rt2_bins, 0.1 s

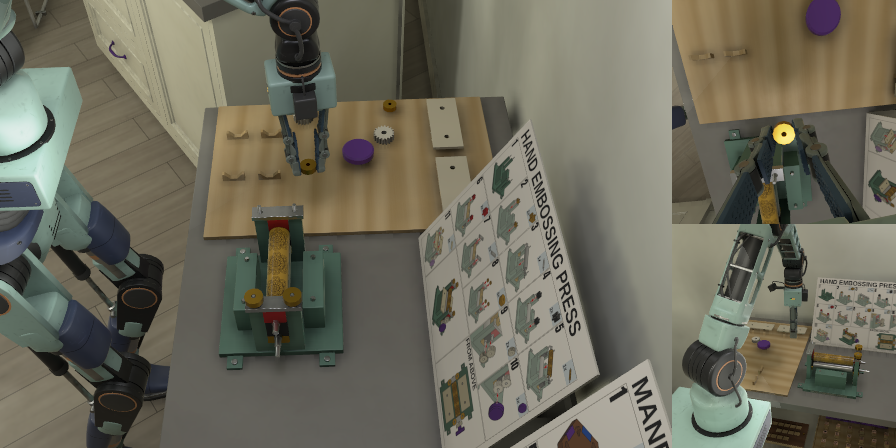R 515 -68 165, 0 0 -100, 99 16 0, 25. Base. Camera 575 -966 1046, -1 65 -76, 100 -2 -3

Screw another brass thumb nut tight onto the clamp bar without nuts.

0 116 116 132 128 128 159 230 128 128 128
